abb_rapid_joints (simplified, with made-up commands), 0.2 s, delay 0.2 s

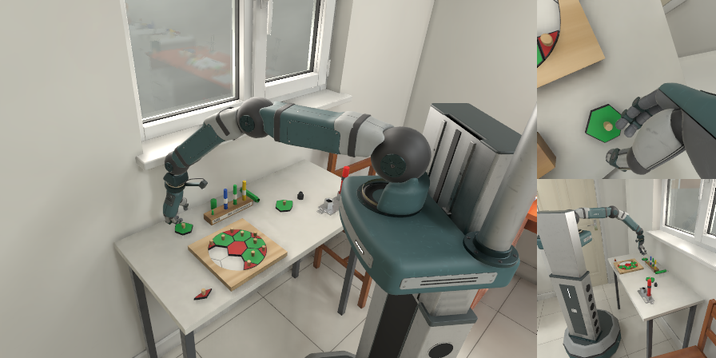R joints 38 84 49 34 -93, 562 -437 73, -21 -60 -77, 57 57 -60, 27, tips 15 26 125, 24 68 125, 7 68 125. Torso joints 791. Base. Camera 418 620 859, -13 -84 -52, -99 12 4
MoveAbsJ [38.1,84.2,49.0,33.8,-92.8], v10, fine, tool0;
g_MoveTo 27.0;
Set_thumb [15.0,25.6,124.7];
Set_index [24.2,67.7,125.1];
Set_middle [6.6,67.6,124.9];
Set_torso [790.6];
Set_base [0.0,0.0,0.0];

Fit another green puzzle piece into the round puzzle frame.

MoveAbsJ [39.9,81.3,57.3,18.0,-45.4], v400, fine, tool0;
Set_thumb [15.3,25.3,124.8];
Set_index [24.1,67.5,125.1];
Set_middle [6.6,67.4,124.9];
Set_base [-0.1,0.0,0.0];
